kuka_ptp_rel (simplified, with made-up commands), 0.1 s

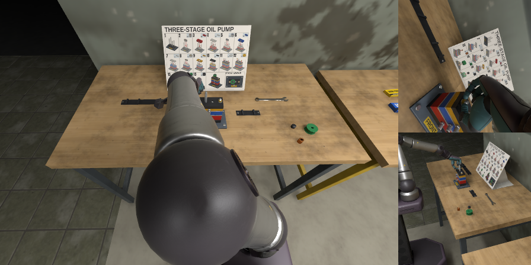R joints -94 27 -75 108 -8 28 11, 505 169 121, 16 -42 -89, 96 28 4, 3, tips 14 34 108, 19 57 108, 7 45 63, -10 43 56, -22 42 51. Torso joints 568. Camera 14 157 593, 57 1 -82, 2 -100 0

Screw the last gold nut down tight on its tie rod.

GRIP(6.1)
SET_thumb({thumb_x 0.0, thumb_y -3.0, thumb_z 0.0})
SET_index({index_x -0.3, index_y 2.1, index_z 0.1})
